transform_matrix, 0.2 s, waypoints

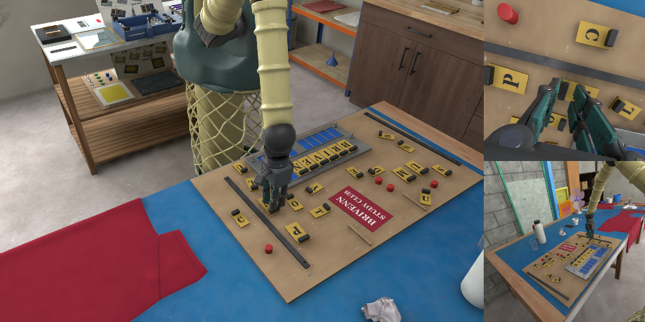R 624 -567 60, 0 0 -100, -94 33 0, 25. Base. Camera 1056 -1213 845, -50 58 -64, 76 65 0
matrix: -0.331 -0.944 -0.001 0.624 -0.944 0.331 -0.003 -0.567 0.003 0.000 -1.000 0.060; gripper: 0.025
base: 0.000 0.000 0.000

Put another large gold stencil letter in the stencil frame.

matrix: -0.331 -0.944 -0.002 0.624 -0.944 0.331 -0.003 -0.568 0.003 0.001 -1.000 0.044
